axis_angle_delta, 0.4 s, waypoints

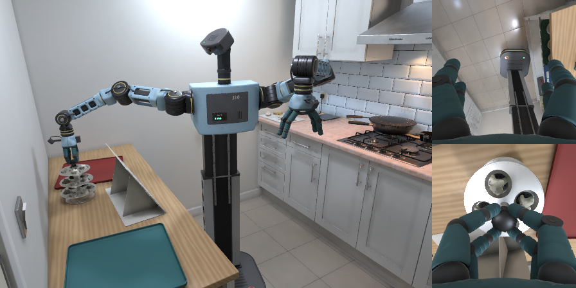R -69 -764 214, 0 0 -100, -99 -13 0, 8, tips 19 -12 129, 19 13 130, -19 13 130, -19 -11 130. L 513 160 459, 0 0 -100, 0 -100 0, 112, tips 19 66 131, 19 -66 131, -19 -66 131, -19 66 131. Base. Camera 1411 -306 760, -93 17 -33, 19 98 -3

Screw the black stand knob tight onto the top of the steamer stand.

right position: 0.1 0.1 0.0; rotation: 0.00 0.00 -1.00 62.6; gripper: 0.0; thumb: 0.0 0.7 -0.3; index: 0.0 -1.7 -0.8; middle: 0.0 -1.6 -0.7; ring: 0.0 1.5 -0.8
left position: 0.1 0.1 0.0; rotation: -0.98 -0.21 -0.05 0.1
base: -0.1 0.0 0.0
